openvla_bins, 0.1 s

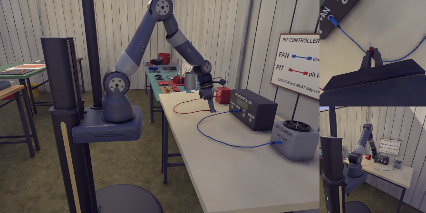R 275 16 1024, 29 92 26, -28 34 -90, 12. Base. Camera 438, 1 -94 -35

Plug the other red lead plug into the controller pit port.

145 130 128 127 112 120 0 128 128 128
